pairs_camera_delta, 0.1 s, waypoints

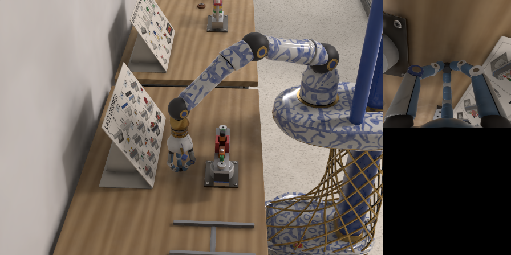R -41 139 1917, 0 80 60, -94 -19 27, 14, tips 0 -15 146, 13 8 146, -13 8 146. Base. Camera 2142, -2 -80 -60

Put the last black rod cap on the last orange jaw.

position x=+6 y=-49 z=-38 rotation rx=+0.1 ry=-0.1 rz=-0.7 grip=-14 thumb thumb_x=+0 thumb_y=+15 thumb_z=-8 index index_x=-17 index_y=-11 index_z=-11 middle middle_x=+17 middle_y=-10 middle_z=-10 | base forward=+0 left=+0 turn_left=+0.0
